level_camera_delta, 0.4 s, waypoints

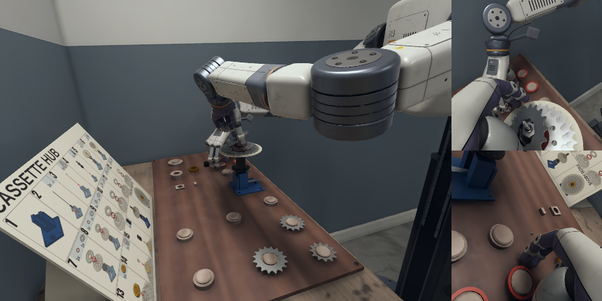R -35 361 855, -1 100 -1, -53 -1 -85, 54, tips 15 12 124, 24 81 126, 7 82 126, -10 40 66, -22 39 60. L 32 206 681, 32 95 4, 14 -1 -99, 89, tips 15 5 125, 24 -99 125, 7 -99 125, -10 -40 66, -21 -39 60. Base. Camera 1210, -2 34 94, 100 5 0

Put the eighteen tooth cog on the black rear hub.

R500500500500500500501t500500500m500501500r500500500l500500500 L496496500498515473499t500500500i500500500m500499500r500500500l499499499 B500500500
